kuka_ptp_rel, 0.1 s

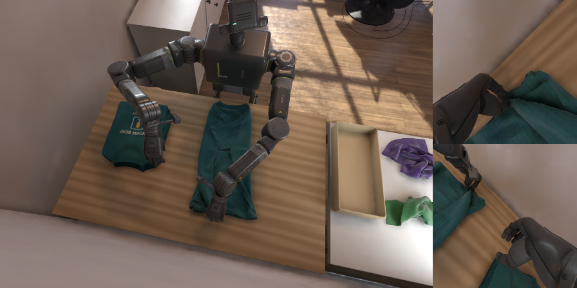R joints 100 52 -77 103 -106 79 -139, 549 -222 177, -7 -1 -100, 98 17 -7, 34, tips 15 22 124, 21 71 125, 4 72 125, -13 72 122, -28 74 109. L joints 89 5 -82 41 62 -57 32, 722 35 29, -3 1 -100, -98 17 4, 0, tips 15 -39 125, 21 -51 126, 7 -53 127, -13 -50 122, -29 -52 110. Torso joints 212. Base. Camera 835 87 1070, -39 -9 -92, -21 98 -1

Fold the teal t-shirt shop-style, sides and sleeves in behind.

R: GRIP(34.9)
L: PTP_REL {A1 0.05, A2 -0.33, A3 0.13, A4 -0.78, A5 0.18, A6 0.13, A7 -0.51}
L: GRIP(33.3)
L: SET_thumb({thumb_x -0.4, thumb_y 11.0, thumb_z 0.7})
L: SET_index({index_x -0.6, index_y -7.7, index_z 0.0})
L: SET_middle({middle_x -0.6, middle_y -7.8, middle_z 0.1})
L: SET_ring({ring_x 0.1, ring_y -4.1, ring_z -0.6})
L: SET_little({little_x 0.8, little_y -3.6, little_z -0.4})
